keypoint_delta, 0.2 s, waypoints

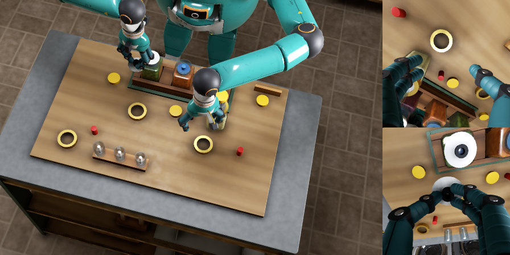R -95 1292 850, 0 100 0, 93 0 -38, 11, tips 0 -14 146, 12 14 147, -12 13 147. L 102 1326 662, 0 100 0, -94 0 -34, 69, tips 0 44 146, 12 -42 146, -12 -42 147. Base. Camera 1479, 5 90 44, 100 -6 0

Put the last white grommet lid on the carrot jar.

R553484506510500498490500506t500504499i500498500m500497499 L518543490496499495502501504t500500500i500500501m500500500 B500500500
